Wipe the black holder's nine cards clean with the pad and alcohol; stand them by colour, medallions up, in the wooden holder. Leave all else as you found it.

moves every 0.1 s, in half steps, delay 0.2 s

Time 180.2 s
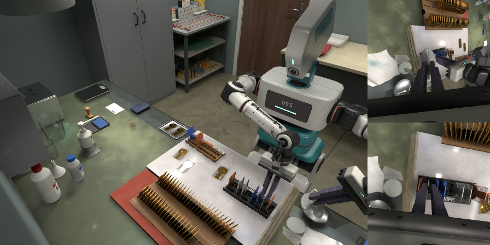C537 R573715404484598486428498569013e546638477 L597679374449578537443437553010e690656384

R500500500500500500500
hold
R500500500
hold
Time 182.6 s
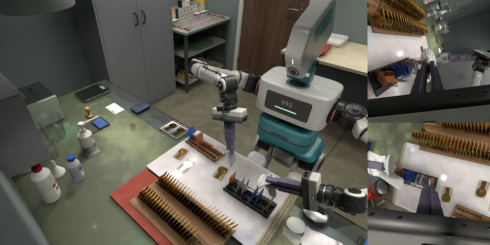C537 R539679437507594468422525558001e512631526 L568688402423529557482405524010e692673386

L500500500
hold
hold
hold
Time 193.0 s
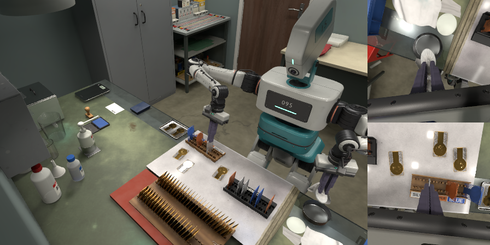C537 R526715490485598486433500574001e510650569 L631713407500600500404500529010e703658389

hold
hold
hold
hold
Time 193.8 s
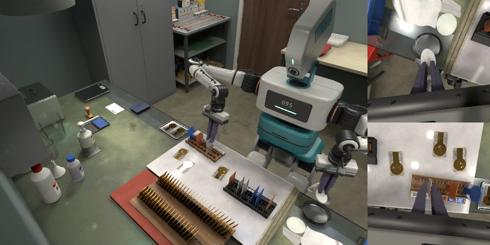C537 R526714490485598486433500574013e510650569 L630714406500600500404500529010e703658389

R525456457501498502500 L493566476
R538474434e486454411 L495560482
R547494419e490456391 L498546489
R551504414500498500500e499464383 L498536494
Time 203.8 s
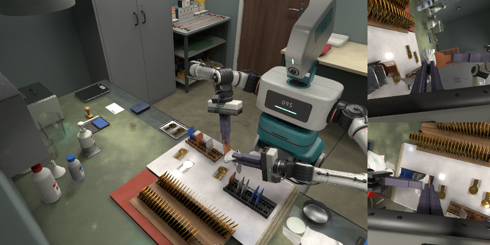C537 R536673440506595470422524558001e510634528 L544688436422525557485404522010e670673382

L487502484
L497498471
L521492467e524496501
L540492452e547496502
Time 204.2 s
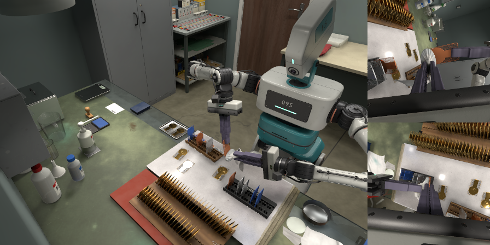C537 R536673439506595469422524558001e510634528 L545688436422525558485404522010e671672382

L551494435
R499500498499500498500 L551498425
L547502423
L545504422
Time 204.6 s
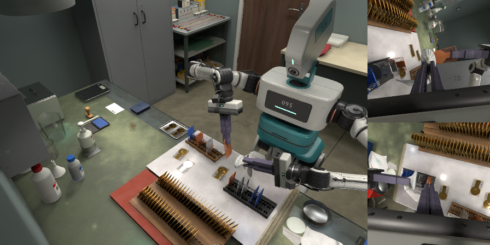C537 R536673439508594468422526557001e510635528 L554687424422526557484404522010e680673383

L543506424e532498508
L536504438
L526502456
L513502477
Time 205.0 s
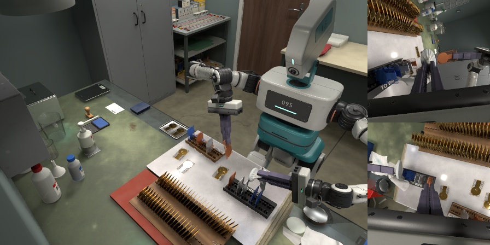C537 R536673439508594468422526557001e510635528 L564688407422526557485404522010e689674385

hold
hold
hold
hold
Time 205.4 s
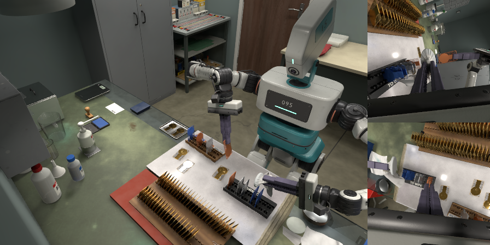C537 R536673439508594468422526557001e510635528 L567688403422526557484404522010e691674386

hold
hold
hold
hold
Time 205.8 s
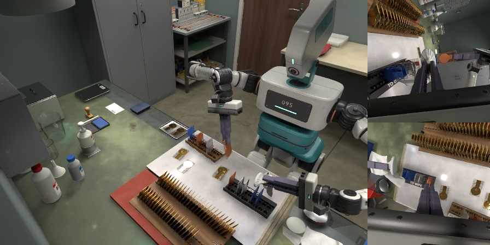C537 R536673439508594468422526557001e510635528 L567688403422526557484404522010e691673386

hold
hold
hold
hold
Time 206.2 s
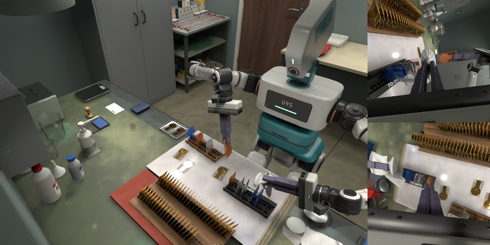C537 R536673439508594468422526557001e510635528 L566688403422526557484404522010e691673386

hold
hold
hold
hold
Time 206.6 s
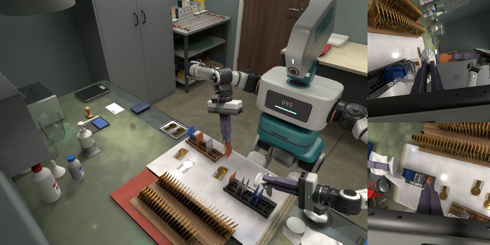C537 R536673439508594468422526557001e510635528 L566688403422526557484404522010e691673386

hold
R491502511495504489500 L489502502501492490500
R481504525489508476500 L479504504502482477500
R468508538483512461500 L466504510504472466500
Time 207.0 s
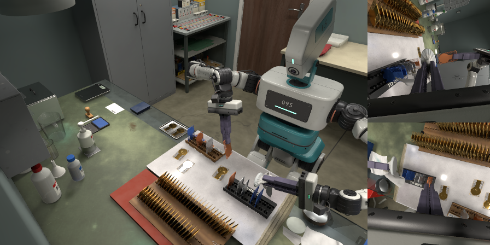C537 R536673439509594467423527557001e510635528 L566688403422526557483404522010e691673386

R461508545480514451500 L460504512504464459500
R456508549477516448500 L458504513503460455500
R454506550476516446500 L460504512505458453500e443412490
R454504550476516446500 L463506510505458453500
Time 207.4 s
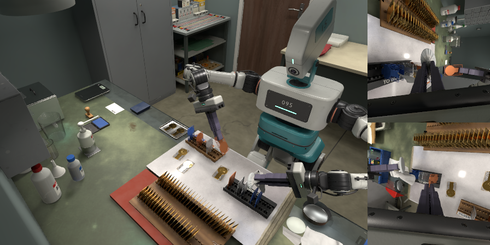C537 R529675448533582453442556559001e505646545 L559689405421547540454412513010e688665384

R452504551476516446500 L463504510503458455500
R451502549476516446500 L463502510505456456500
R453502548478516449500 L466502510505458456500
R462500537483512461500 L475502509504468466500
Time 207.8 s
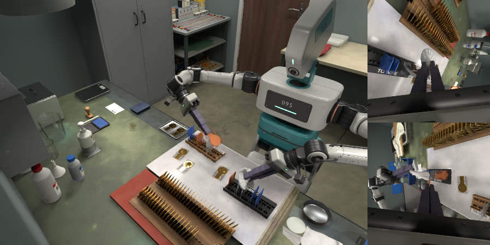C537 R518676459554553435478584550001e508659567 L550690408433572519426433491010e672646383

R472500526488508472500 L484502508502478477500
R480500520492506477500 L489502505502482482500
R480500520490506478500 L487500506502482482500
R480500520491506479500e509518513 L486500507504482481500e473490513
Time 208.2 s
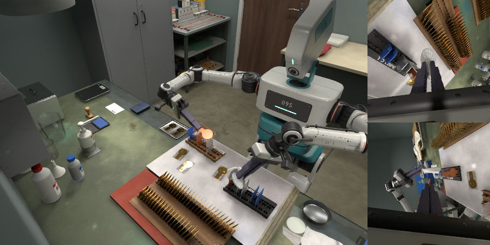C537 R510676467559529425507591540001e513664578 L545691410449586507416453472010e654634388

R481500518492506481500e508534509 L484500508503480479500e440476533
R484502515493504483500e509540506 L482502509502478474500
R484502515494504484500e507538503 L479498512501476473500
R488500511496504491500e508528504 L477500513502472467500
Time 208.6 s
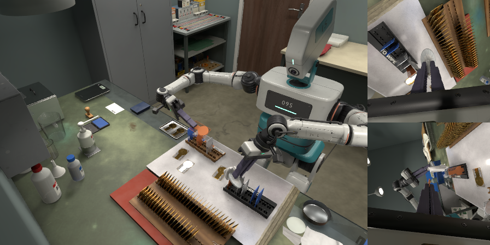C537 R506676471559514421523591534001e515668581 L542691412463593503415467459010e643630393

L477498515503466462500
L472510519503468465500
L469528518501474473500
L469554515501482483500
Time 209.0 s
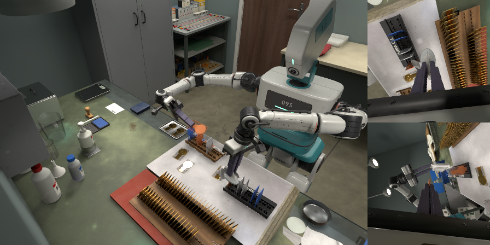C537 R504676473558509419529591531001e516674582 L537691415489599500421491439010e622628407

L470578513500492493500
R500500500499500498500 L472592509
L474592505
L486586497e488542501
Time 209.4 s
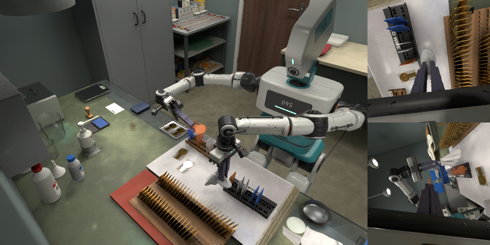C537 R504676472558509419529591531001e516674581 L531705419501600500428501431010e606638420

L504576488e505526482
L515566483
L517558482
L511542488
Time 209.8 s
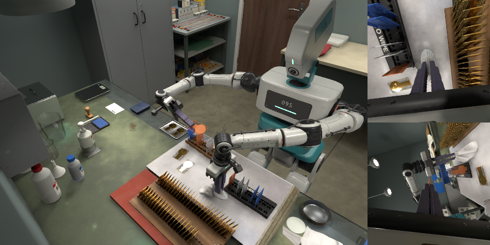C537 R504676473558508419529591530001e516674582 L529723417500600500427500431010e603648420

L504526495
L500512500
hold
L500500500
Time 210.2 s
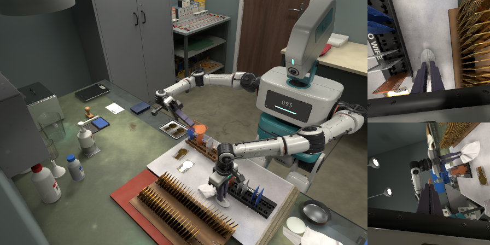C537 R504676473558508419529591530001e516674581 L531732415500600500427500431010e605652416

hold
L500500500500500500526
hold
hold
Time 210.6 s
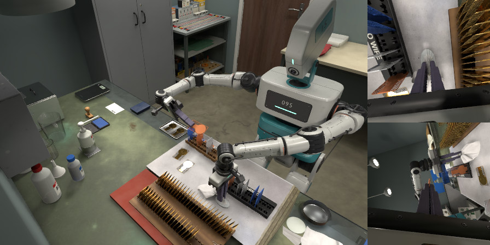C537 R504676473558508419529591530001e516674581 L531732415500600500427500431010e605652416

hold
hold
hold
hold
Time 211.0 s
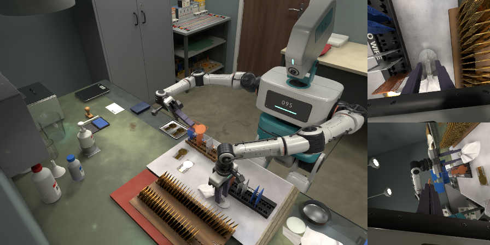C537 R504676473558508419529591530001e516674581 L531732415500600500427500431036e605652416

L500486500
L500464500
L500438500
L503414501501502502500e512450499
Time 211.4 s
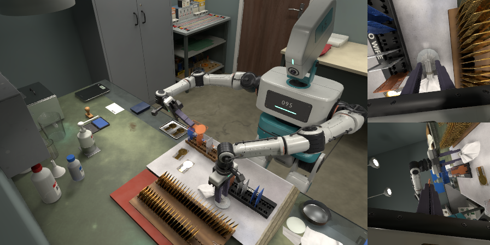C537 R504676472558508419529591530001e516674581 L531730415500600500427500431036e605652416

L506402498501504509500
L512400497502508518500
L519404497505514526500
L522406497507516529497e588446441
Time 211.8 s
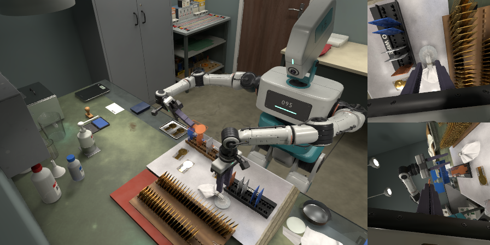C537 R504676473558508419529591530001e516674581 L532711415495600500426496433036e609641414

R511500491 L524424496509518535500e602462437
R524500479e502510499 L529452497510522544500
R543500460e502526492 L536472496510526548500
R559500444e501540483 L539478498510528551500
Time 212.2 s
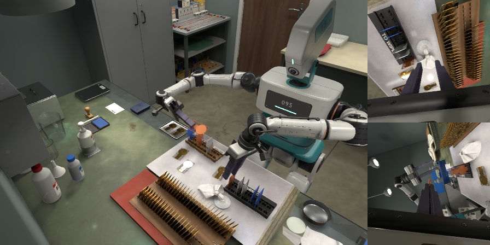C537 R505676471558508419529591530001e516674581 L537692414470595507421479442036e628630401

R568500436e501550476 L540480500511528553494
R569500435e501558466 L540480500511528553491
R569498435e500552460 L542478498511528553500
R568498436 L543478500511528553497
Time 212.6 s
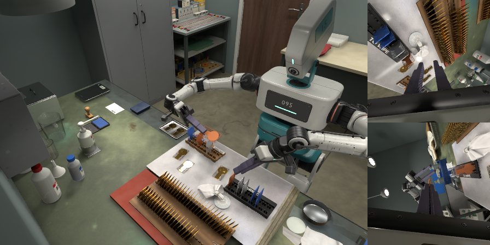C537 R518676459558509419529591531001e516682578 L545687414438575523425451456024e658637386

R569500435 L545476499511528553500
R569500435 L547476498510528551497
R569500435 L549476498508528552500
R568500436 L549474498509528554500
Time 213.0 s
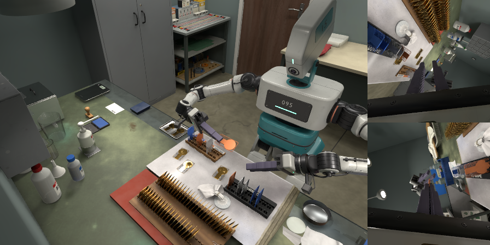C537 R534676444558509419529591531001e516691569 L555682414421544542441427466018e682657382

R559500444 L544478497508524548500
R544500459 L533482500505518537500e513558516
R527500475 L520488501504512524500e502544511
L508496502e498520504
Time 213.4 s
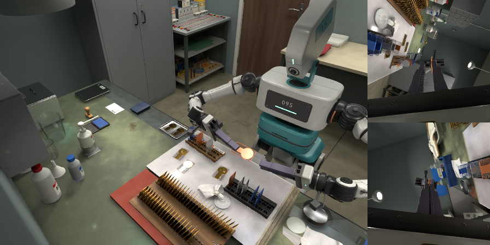C537 R548676431558509419529591531001e514694557 L566677413420511558465411469018e693674386

L501500502501502502500e497502499
hold
R500500500
hold
